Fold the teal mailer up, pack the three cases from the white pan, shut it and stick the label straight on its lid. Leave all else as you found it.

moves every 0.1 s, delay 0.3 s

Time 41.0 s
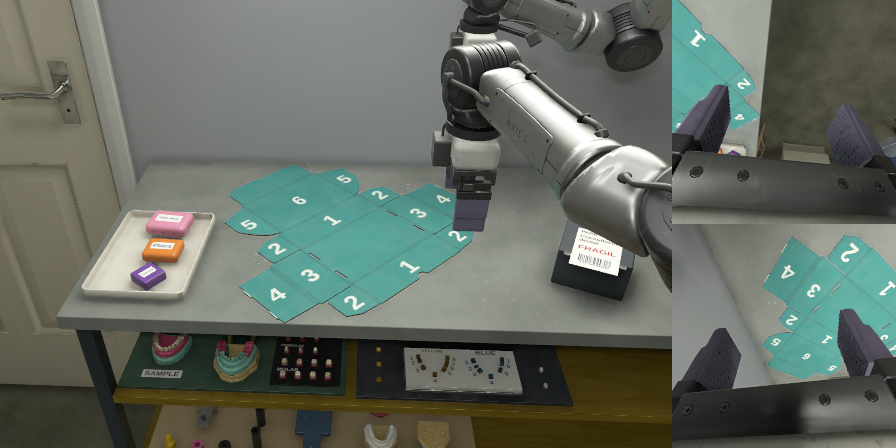C534 R562609532500600500496500400094e639589546 L540608426500600500495500400094e573566351

R504514466501489499500e496502495
R506516460500488499500e495503493
R509517456500486499500e495504492
R513518452501484499500e494504491
R517518449501483499500e494503491
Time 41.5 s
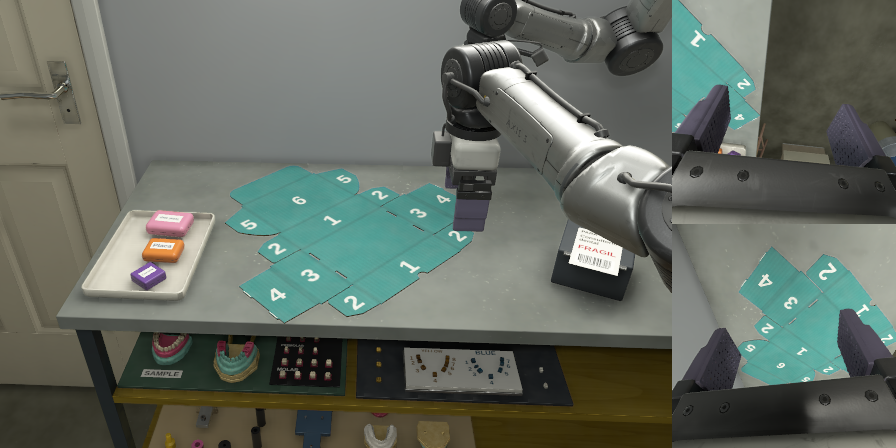C534 R564616515502600502514502401094e637590543 L540608426500600500495500400094e573566351

R521518448500482499500e494503490
R525518448500481499500e495504490
R530518448500481499500e495504490
R534516450499481500500e496504491
R538515454499480500500e497503491
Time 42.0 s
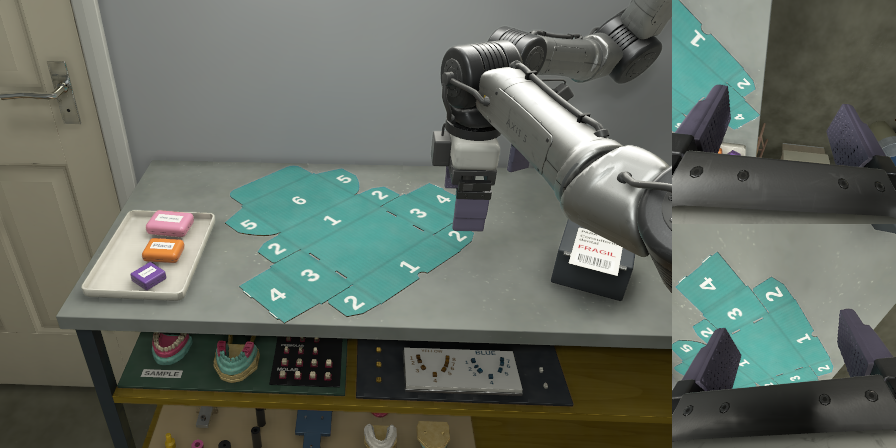C534 R571625491503600504542503409094e634592539 L540608426500600500495500400094e573566351

R542514457499480500500e497503492
R543513460498480500500e496502492
R543511466498481500500e496502493
R543509471498482499500e497502493
R542508476498484499500e498502494
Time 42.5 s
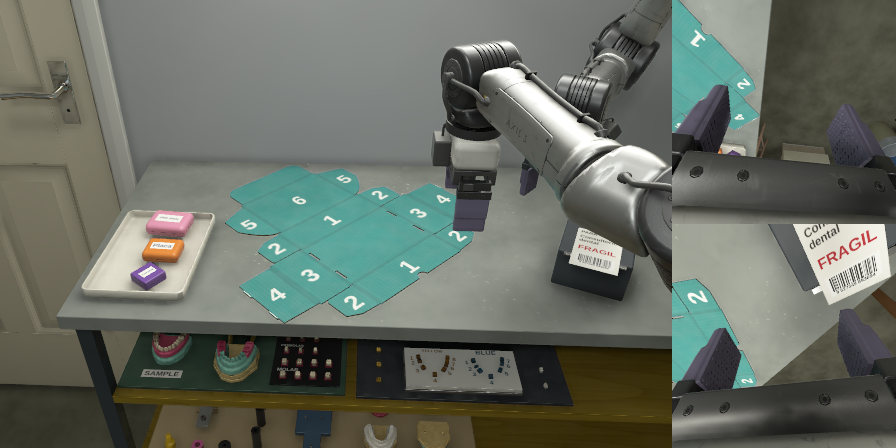C534 R593634463501600504574502433094e631594533 L540608426500600500495500400094e573566351

R539507480498485500500e498501495
R536506485499487500500e498501496
R532504489499488500500e498501496
R527503492499490499500e498501498
R520502494499493499500e499500498
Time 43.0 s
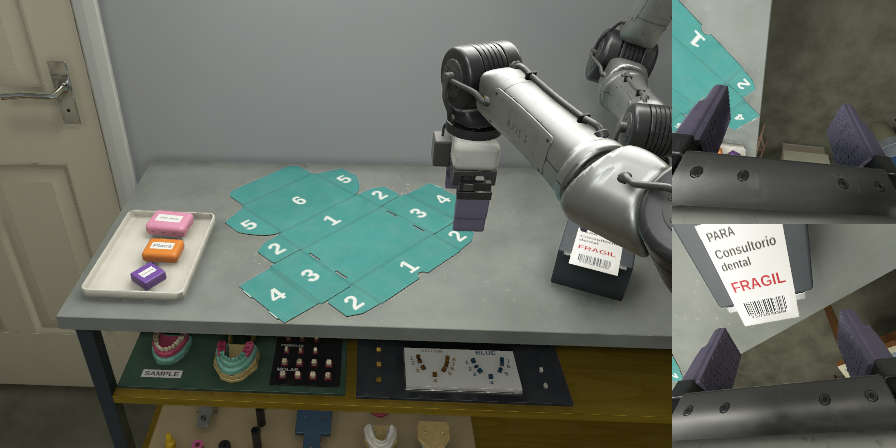C534 R614638450500600502590501457094e630595530 L540608426500600500495500400094e573566351

R514502496499495500500e499500499
R508501498499497500500
hold
hold
R500500500
